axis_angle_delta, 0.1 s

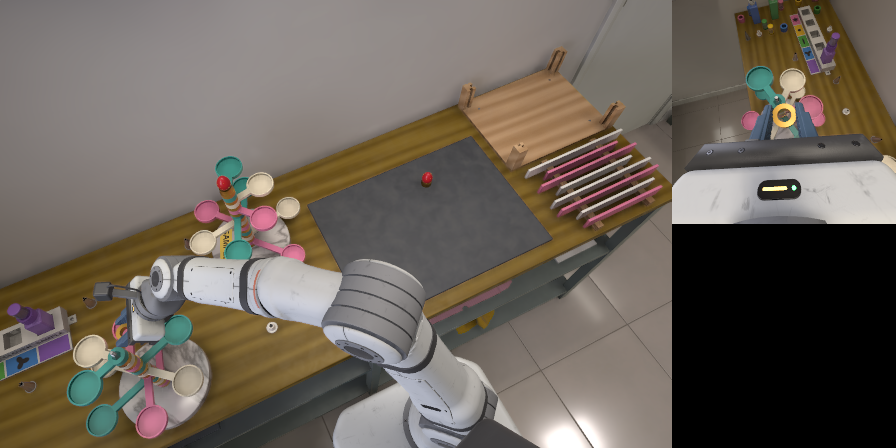R 442 492 352, 13 69 -71, 98 -18 1, 31. Base. Camera 33 199 1193, 46 -17 -87, -42 -91 -5

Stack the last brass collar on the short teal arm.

position: -0.6 3.7 -0.9; rotation: 0.00 0.00 1.00 1.5; gripper: 2.7
